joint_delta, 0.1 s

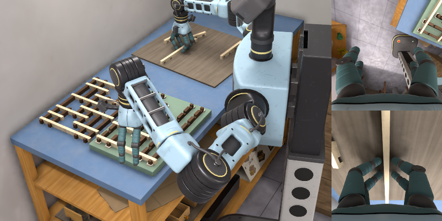R joints 67 74 -71 52 -93 83 3, 439 -636 825, 1 0 -100, -90 44 -1, 20, tips 19 -18 131, 19 18 131, -19 18 131, -19 -18 131. L joints 140 79 -106 119 -64 114 -46, 342 328 1086, 0 0 -100, 0 -100 0, 112, tips 19 65 131, 19 -65 131, -19 -65 131, -19 65 131. Torso joints 626. Base. Camera -12 1232 1911, 23 -77 -60, -97 -24 -6

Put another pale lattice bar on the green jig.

R499500500500501498500495t500504500i500494500m500496500r500505500 Li500500500m500500500r500500500 B500500500
